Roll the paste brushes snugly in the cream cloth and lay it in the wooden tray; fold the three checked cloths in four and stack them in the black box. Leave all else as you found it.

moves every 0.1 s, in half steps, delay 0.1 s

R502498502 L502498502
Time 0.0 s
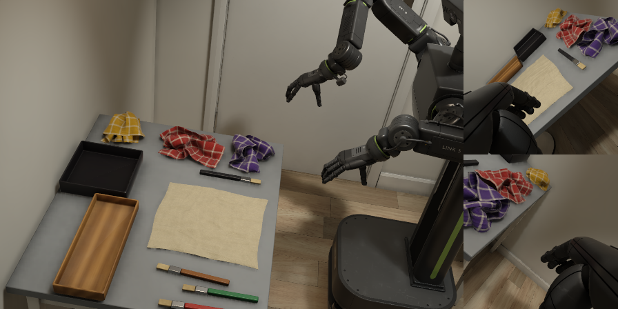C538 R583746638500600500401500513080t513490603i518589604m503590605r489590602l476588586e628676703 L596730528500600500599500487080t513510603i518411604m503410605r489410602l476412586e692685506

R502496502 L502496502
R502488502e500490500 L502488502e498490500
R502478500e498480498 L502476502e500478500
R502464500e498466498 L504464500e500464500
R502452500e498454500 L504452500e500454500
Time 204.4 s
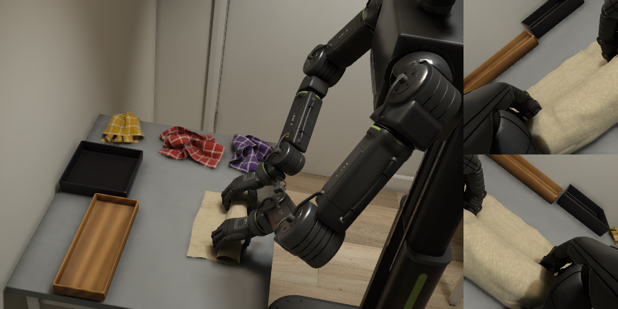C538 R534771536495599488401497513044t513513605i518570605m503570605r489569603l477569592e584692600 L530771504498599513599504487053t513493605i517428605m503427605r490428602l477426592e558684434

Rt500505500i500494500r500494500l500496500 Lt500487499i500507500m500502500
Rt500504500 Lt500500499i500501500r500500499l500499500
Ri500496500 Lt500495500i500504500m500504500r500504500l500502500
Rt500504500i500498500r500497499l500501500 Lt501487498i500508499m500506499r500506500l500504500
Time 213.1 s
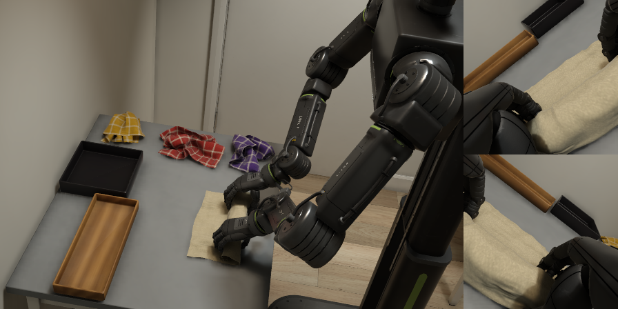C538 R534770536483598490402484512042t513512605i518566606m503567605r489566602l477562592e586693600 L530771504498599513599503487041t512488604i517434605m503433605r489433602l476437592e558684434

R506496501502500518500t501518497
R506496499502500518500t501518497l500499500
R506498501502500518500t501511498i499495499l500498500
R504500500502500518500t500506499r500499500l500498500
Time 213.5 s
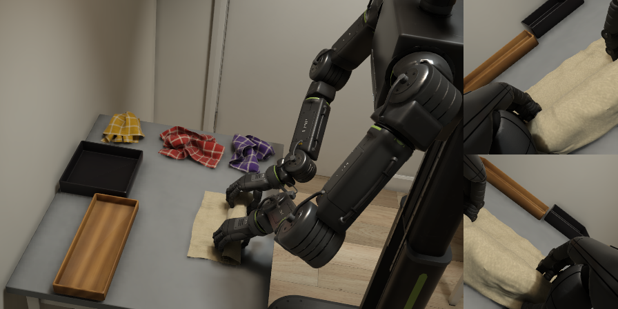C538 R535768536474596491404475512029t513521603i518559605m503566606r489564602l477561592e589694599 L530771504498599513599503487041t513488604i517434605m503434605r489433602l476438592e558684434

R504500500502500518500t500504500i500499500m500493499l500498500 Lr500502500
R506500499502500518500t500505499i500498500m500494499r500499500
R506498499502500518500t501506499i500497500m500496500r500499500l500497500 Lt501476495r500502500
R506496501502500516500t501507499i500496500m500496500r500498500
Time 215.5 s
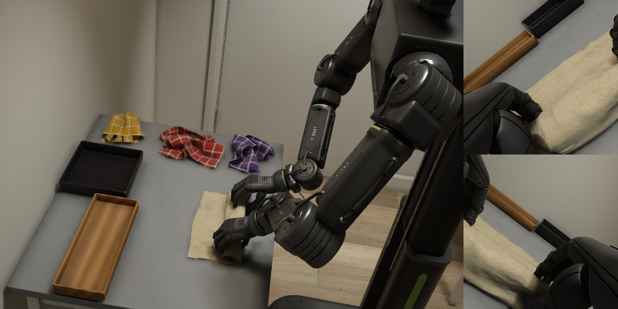C538 R535768536459591493409460511016t513526604i518554606m504556605r490557602l477551592e592696597 L530771504498599513599504487040t514487605i517434605m503434605r489435602l477439592e558684434

Rt500502500
hold
Rt500504499i500497499
Rt500503499
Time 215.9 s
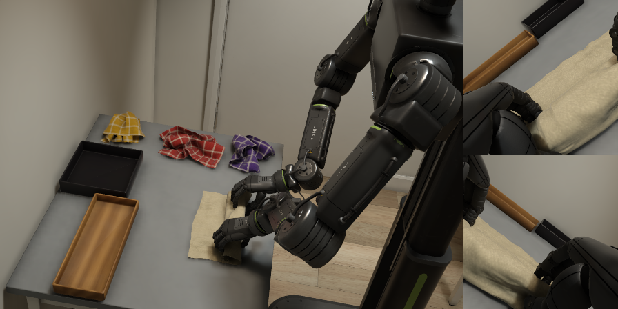C538 R535768536459591493409460511016t513526604i518554605m504555605r490557602l477550592e592696597 L530771504498599513599504487040t514487605i517434605m503434605r489435602l477439592e558684434

Rt500502500i500498500m500499500
hold
Rt500503500m500498500
Ri500497499l500499500
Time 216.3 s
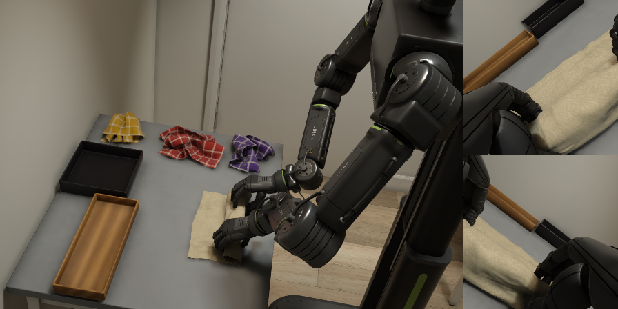C538 R535768536459591493409460511016t513526604i518554606m504555605r490557602l477550592e592696597 L530771504498599513599504487040t514487605i517434605m503434605r489435602l477439592e558684434

Rt500502499
hold
Rt500501500i500498500m500499500l500501500 Lt500481496i500511498m501505499r501502500l500499500
Rt500497500i500502500m500501500r500502500l500506500 Lt499491499i501505500m501502500r501500500l500495500
Rt500495501i500504500m500503500l499510500 Lt499500500i501500500m500499500r500498500l500493500
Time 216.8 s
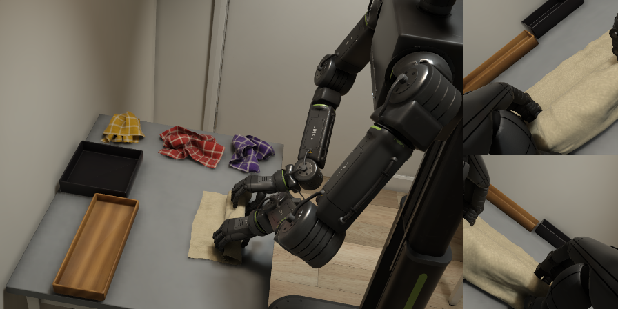C538 R535768536459591493409460511016t513526604i518554606m504555606r490557602l477550592e592696597 L530771504498599513599504487040t514487605i517434605m503434605r489434602l477439592e558684434

Rt500494500i499504499m500504499r500502500l500508500 Lt499502500i500499500m500498500r500497500l500493500
Rt500494501i500503500l500506500
Lt499501500r500499500
Rt500499500
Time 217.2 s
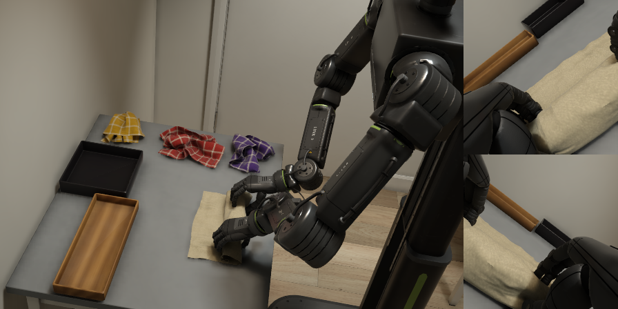C538 R535768536459591493409460511025t513520605i518558605m504559605r490559602l477559592e592696596 L530771504498599513599504487045t513489605i517432606m503432605r490432602l476431592e558684434

Ri500501500r500501500l500501500 Lt499501500i500499500m500499500r500499500l500498500
Rt500498500i500503500m500502501r500503500l500503500 Lt500501500i501498500m500498500r500498500
Rt500498500
Li500499500
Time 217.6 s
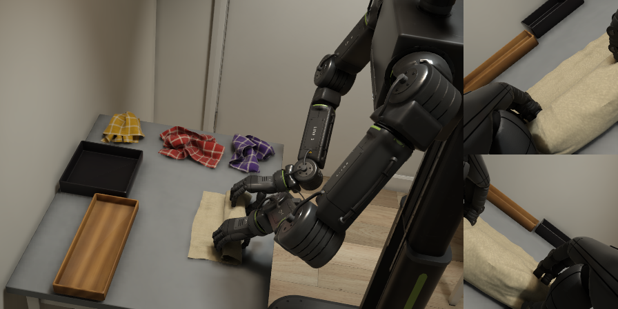C538 R535768536459591493409460511028t513519605i518560605m504560605r490560602l477562592e592696596 L530771504498599513599504487047t513490605i518431605m503431605r490431602l476429592e558684434

Rm500501500 Lt500502500i500499500m500499500r500498500l501498500
Rt500497500i500502500m500503500r500503500l500503500 Lt500503500i500498500m500498500r500498500
Li500498500r500498500l500498500
Ll500499500
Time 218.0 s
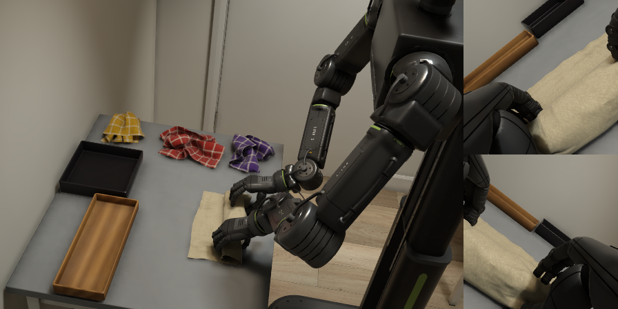C538 R535768536459591493409460511032t513517605i518562605m504562606r490562602l477564592e592696596 L530771504498599513599504487050t513492605i518430605m503429605r490429602l477427592e558684434

hold
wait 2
R500492500498500496500i500501500m500501500e489494505 L500492500e492492499
R500484500497500490500 L500482500
R498470500498500484500t500499500r500501500l500501500 L500468500
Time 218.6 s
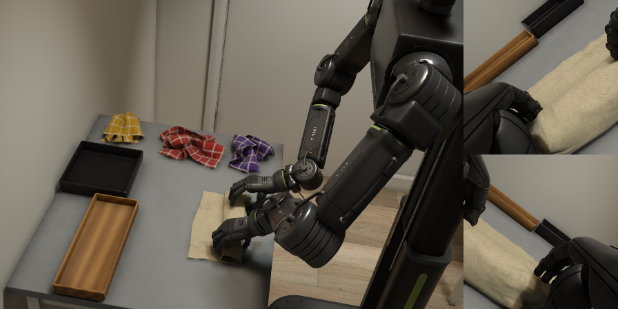C538 R535768536459591493409460511036t512515605i518564605m504564606r489565602l477566592e592696597 L530771504498599513599504487052t513493605i518428605m503428605r490428602l477426592e557684434

R496460502498500480500 L498456500
R494458501498500480500t500499500i500501500r500501500 L498452502
R494464501496500480500t500501500i499500500r500499500l500499500 L496458502t500499500i500501500m500502500r500501500l500501500
R486474503496500478500t500501500r500499500 L490472503498502498500t500497500m500501500r500502500l500502500
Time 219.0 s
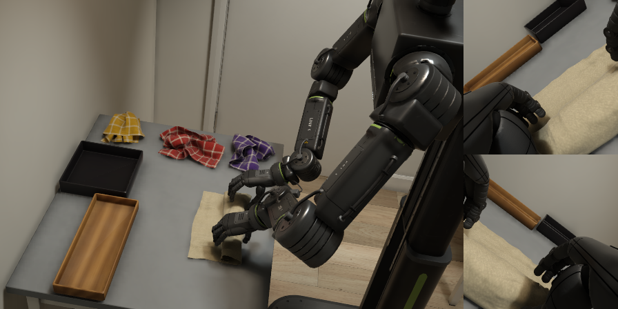C538 R535763536468594492406469512038t512514605i518565605m504565606r489565602l476567592e590693601 L529765504498599513599504487052t513493605i518428605m503428605r490428602l477426592e556681432

R474486503497500474500t500502500i500498500m500498500r500498500l500498500 L480484504499500494500t500499500m500501500r500501500l500501500
R457494506497500472500 L465492507499500492500t500499500r500503500l500503500e473484509
R441500506497500470500t500502500i500498500m500497500l500498500 L453498507499500490500t500493500i500504500m500503500r500504500l500504500e468482515
R431502507497500470500t500504499i500498499m500498499r500498500 L443500508499500490500t500497500m500504500l500502500e466482521
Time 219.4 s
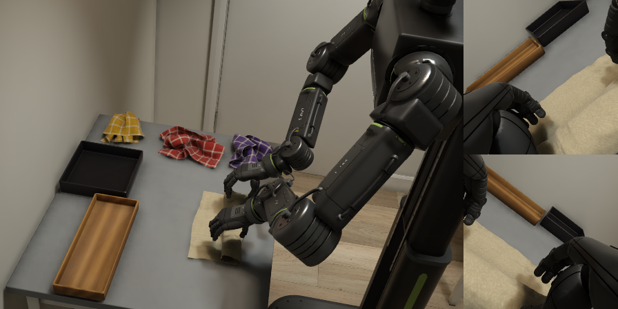C538 R531760536481598490402482513035t512515605i518563605m504563606r489564602l476565592e586691603 L527761505500599512599501487050t513492605i518429605m503429605r490429602l477428592e554679431

R427504507495500469500t500501500i500498500m500498500r500499500 L441500510499500490500t500496500i500502500m500502500r500504500l500504500e468482523
R435504506495500471500t500503500i500498500m500498500r500498500l501498500 L447498509499500490500t500500499i500501500m500501500r500501500l500500499
R447504505495500471500t501508499i500496500m500497500r500498500 L459498506499500490500t500498500i500502500m500501500r500502500l500502500
R468506503496500480500t500501500i500499500m500499500 L476502504t500490498i500507499m500504499l500501500
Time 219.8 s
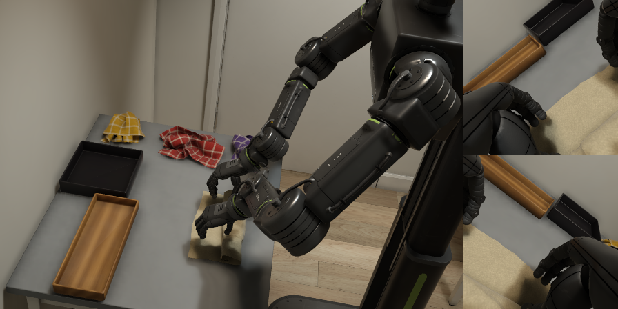C538 R521761537498599488401499513030t513518605i518561605m504561606r490562602l477564592e577687601 L518762506506599512599495487042t513487605i518432605m503433605r490434602l477433592e549676435

R484508500497500488500l500499500 L486504503t500498500i500503500m500503500
R494514501 L496512502t500496500i500503500m500502500r500501500
R500520502500500498500 L500516500t500504500i500499500
R502524500e495504487 L502524500t500503500
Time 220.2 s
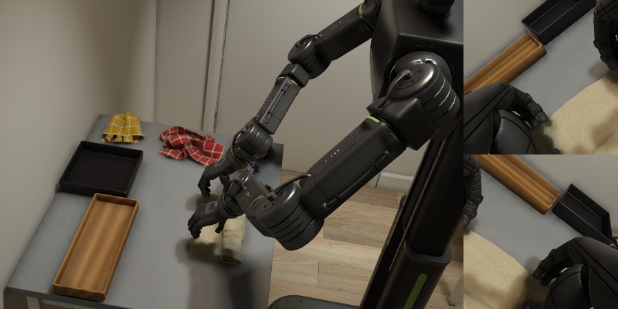C538 R517763537507599487401509513027t513520604i518560605m504559606r490561602l477562592e573686599 L514762507509599511599492487034t513483604i518437605m503436605r490435602l477433592e547676436

R502528500e495504485 L502528500t500502500l500501500
R502530500 L502532500
R502532500 L502534500
R504526500 L502528500
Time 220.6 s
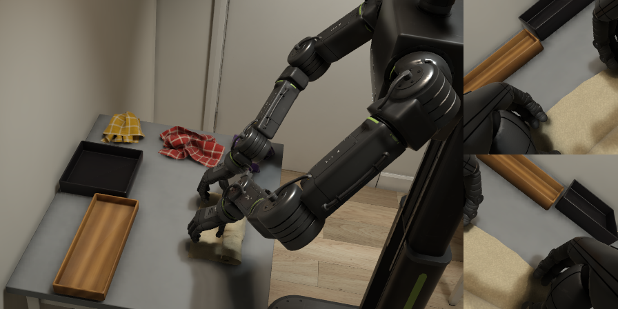C538 R517767537507599487401509513028t513519605i518560605m504560606r490561602l477562592e573687597 L514767507509599511599492487036t513485604i518436605m503436605r490435602l477434592e548678438

hold
hold
hold
hold
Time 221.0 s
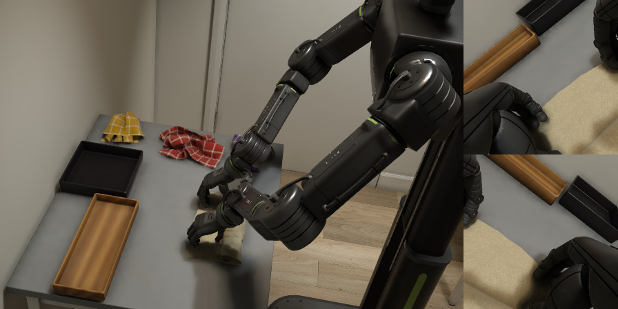C538 R517770537507599487401509513028t513519605i518560605m504560606r490561602l477562592e573688595 L514770507509599511599492487036t513485604i518436605m503436605r490435602l477434592e549680440

R500500500 L502502500
R500502500
R500504500 L502504500
R502504500 L502504500
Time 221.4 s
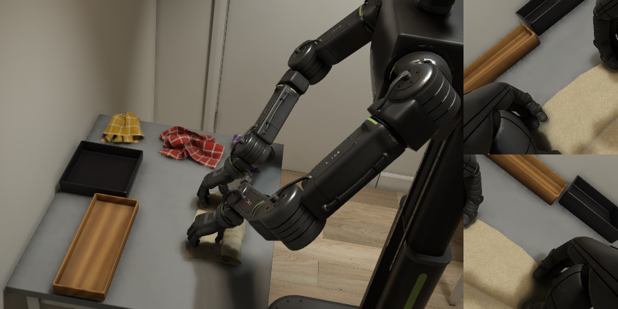C538 R517771537507599487401509513028t513519605i518560605m504560606r490561602l477562592e573688595 L514771507509599511599492487036t513485604i518436605m503436605r490435602l477434592e549680440

R502504500
Rt500498500i500502500m499503500r500502500l500502500 Lt500502500i500499500m500499500r500499500l500498500
R504502500 L504500500
R506500501t500497500i500502500m499504500r500502500l500502500 Lt500503500i500497500m500497500r500498500l500497500
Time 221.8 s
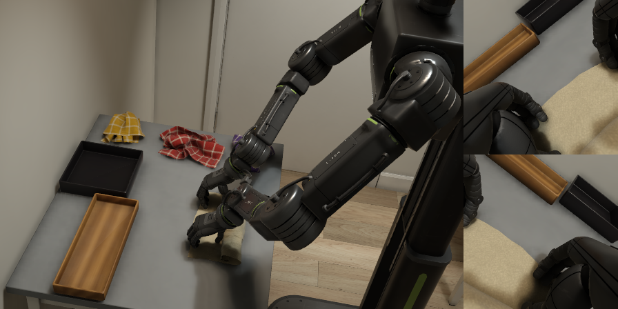C538 R517771537507599487401509513028t513519605i518560605m504559605r490561602l477562592e573688595 L514771507509599511599492487036t513485604i518436605m503436605r490435602l477434592e549680440

R508500501t500497500i500502500m500506501r500502500l500502500 L506500499r500498500
R508500501i500502500m500506501r500502500l500502500 L506500499t500503500i500497500m500496500r500497500l500498500
R508500499t500497500i500503500m500507501r500503500l500503500 L506500499m500495501l500498500
R508500499500500502500m500507501 L506500499t500503500i500498500m500495501r500498500l500498500
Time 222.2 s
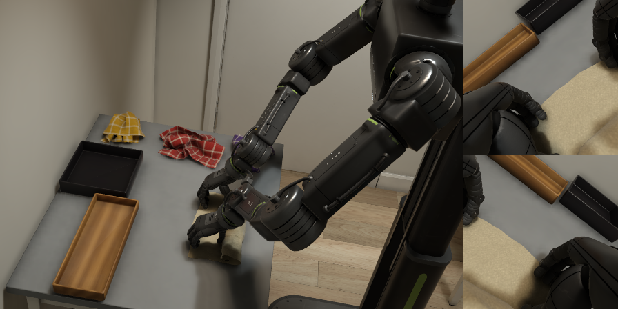C538 R517771537507599487401509513035t512516604i518563605m503563605r489564602l477565592e574688595 L515771506509599511599493487043t513488604i518433605m503433605r490432602l477431592e549680440

R508502499t500496500i500504500m500509500r500504500l500504500 L506500499i500498500m500495501r500498500l500498500
R508502501i500502500m500507501r500502500l500502500 L506500499t500502500i500498500m500494501r500498500l500498500
R508502501t500494500i500504500m500508500r500504500l500504500 L506500501t500503500i500497500m500494500r500497500l500498500
R508500501i500502500m500507501r500502500l500502500 L506500501i500498500m500494500
